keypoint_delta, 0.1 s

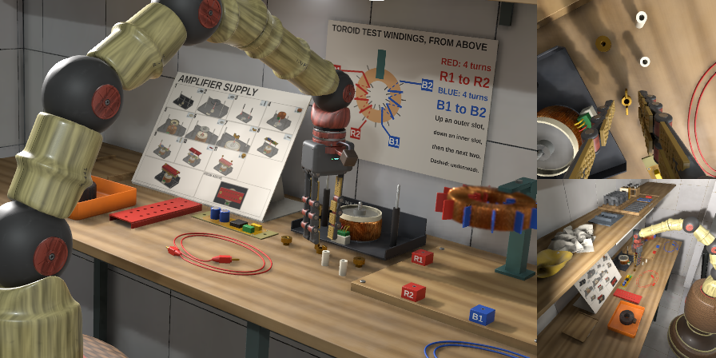R 138 536 1684, 0 100 -1, -88 0 -47, 36. Base. Camera 585, 1 25 97, 100 -6 0

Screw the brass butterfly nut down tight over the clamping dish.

R501503500 B500500500
